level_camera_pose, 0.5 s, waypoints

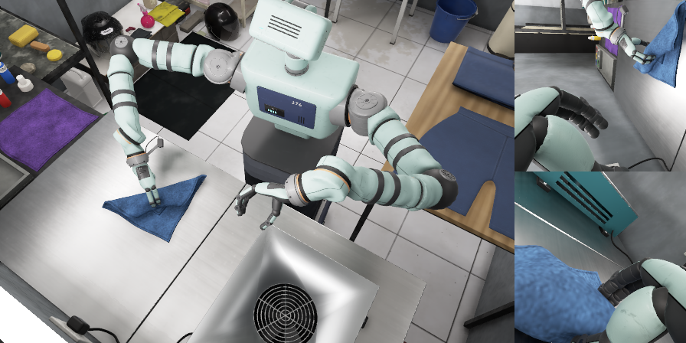R -321 1014 546, 10 96 -25, 32 -27 -91, 34, tips 13 14 105, 17 61 105, 3 61 106. L -17 744 351, -46 75 -48, 80 11 -59, 43, tips 13 -11 104, 17 -67 105, 3 -67 105. Base. Camera 1051, -1 85 53, 100 1 0
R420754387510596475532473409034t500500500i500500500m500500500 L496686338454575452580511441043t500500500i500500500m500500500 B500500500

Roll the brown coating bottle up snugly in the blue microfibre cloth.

R420753384496599512533513406019t501521495i500486496m500492498 L496686337454575452580511441043
